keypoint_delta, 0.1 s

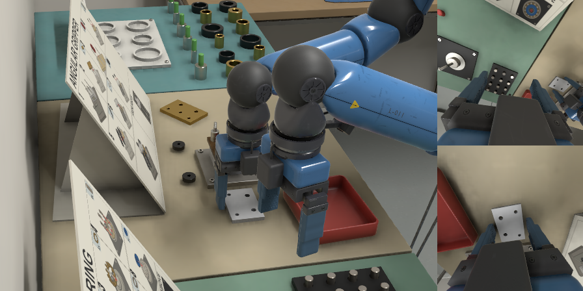R 69 749 1043, 0 100 0, -98 0 -22, 68. L 116 607 788, 0 100 0, -45 0 89, 94. Base. Camera 770, 2 52 85, 100 -4 0

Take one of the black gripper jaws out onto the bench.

R501478503462501487539501511 L500500500 B500500500
